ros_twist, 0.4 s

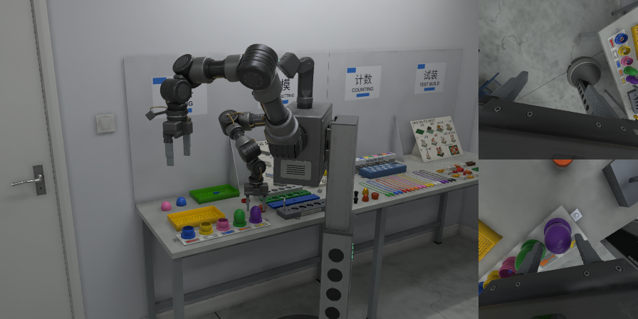R 277 -96 874, 0 0 -100, -95 -31 0, 62. L 358 523 1287, 0 0 -100, 0 -100 0, 110. Base. Camera -228 1710 1660, 30 -91 -28, -95 -31 0

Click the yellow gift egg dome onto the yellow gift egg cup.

right_twist: {linear: {x: 0.017, y: -0.027, z: 0.090}, angular: {x: -0.02, y: 0.00, z: 0.01}}
right_gripper: {position: 0.062}
left_twist: {linear: {x: 0.000, y: 0.000, z: 0.000}, angular: {x: 0.00, y: 0.00, z: 0.00}}
left_gripper: {position: 0.110}
cmd_vel: {linear: {x: 0.000, y: 0.000}, angular: {z: 0.000}}
